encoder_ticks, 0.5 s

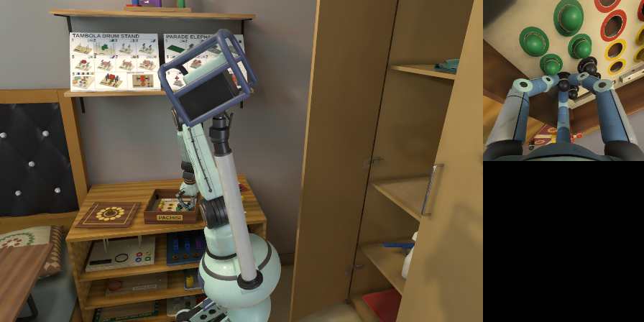R joints 79 21 128 39 20 -44, 63 -424 32, 8 -20 -98, 35 -91 21, 18, tips 0 -17 146, 15 9 146, -15 9 146. Torso joints 169. Base. Camera 86 1085 858, -18 -91 -36, -98 19 1
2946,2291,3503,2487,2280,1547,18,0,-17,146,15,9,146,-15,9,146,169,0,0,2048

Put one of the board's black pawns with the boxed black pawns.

2946,2294,3503,2492,2278,1542,29,0,-23,146,20,11,146,-20,11,147,169,0,0,2048
